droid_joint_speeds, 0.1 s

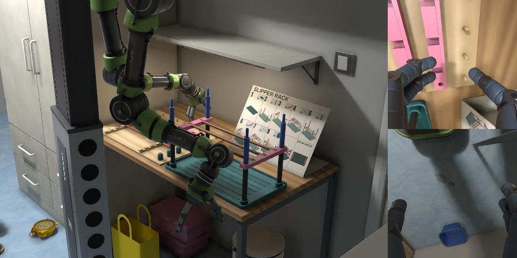R joints 53 -20 97 -31 -102 -52, 152 -407 79, 0 0 -100, 100 0 0, 126, tips 0 -75 146, 12 74 147, -12 74 147. L joints 17 1 78 14 -30 161, 546 342 96, 17 3 -98, 98 12 17, 45, tips 0 32 146, 12 -30 147, -12 -31 147. Torso joints 839. Base. Camera -502 -1652 1007, 42 82 -39, 89 -45 0

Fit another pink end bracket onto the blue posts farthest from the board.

[-0.01, 0.01, -0.01, 0.00, -0.01, 0.01, 0.00, 0.000, 0.000, 0.000, 0.000, 0.000, 0.000, 0.000, 0.000, 0.000, 0.29, -0.03, -0.15, 0.27, 0.19, -0.24, 0.64, 0.000, 0.000, 0.000, 0.000, 0.000, 0.000, 0.000, 0.000, 0.000, 0.000, 0.000, 0.000, 0.00]
